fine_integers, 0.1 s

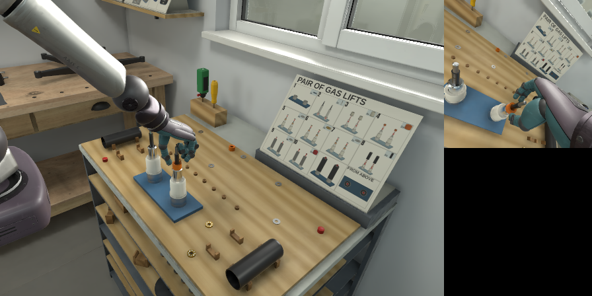R 459 -100 181, -1 0 -100, 100 -9 -1, 32, tips 15 23 124, 24 70 126, 6 70 125, -10 40 64, -22 39 58. Base. Camera 101 -680 629, 57 64 -52, 77 -64 5
45902,-9970,18103,-23154,-21140,95,3247,1527,2284,12416,2386,7024,12552,579,7038,12514,-975,4044,6420,-2160,3943,5770,0,0,0

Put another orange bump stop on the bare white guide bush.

46994,-9160,22865,-23141,-21147,106,3796,1527,1984,12415,2387,7325,12552,679,7338,12514,-975,4045,6596,-2164,3950,5930,-3,20,0
